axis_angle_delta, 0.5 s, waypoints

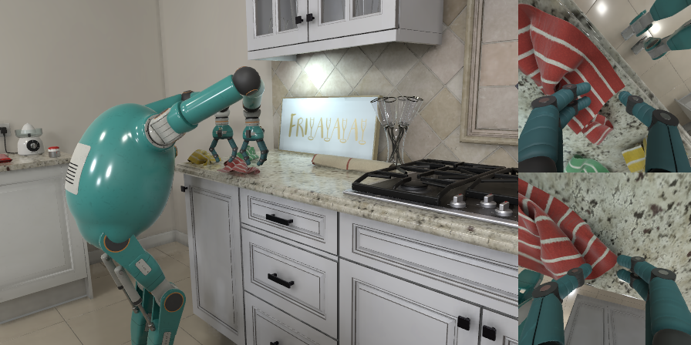R 423 -244 965, 0 -2 -100, 44 -90 1, 36, tips 0 -27 146, 12 25 147, -12 26 147. L 377 -87 966, 0 -1 -100, -71 70 -1, 40, tips 0 29 146, 12 -28 147, -12 -28 146. Base. Camera -571 -1621 1242, 58 79 -19, 80 -60 -3

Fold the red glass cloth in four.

right position: -0.1 0.1 -3.3; gripper: 3.6; thumb: 0.0 0.0 0.0; index: 0.0 0.0 0.0; middle: 0.0 0.0 0.0
left position: 0.0 0.0 -3.3; gripper: 4.0; thumb: 0.0 0.0 0.0; index: 0.0 0.0 0.0; middle: 0.0 0.0 0.0
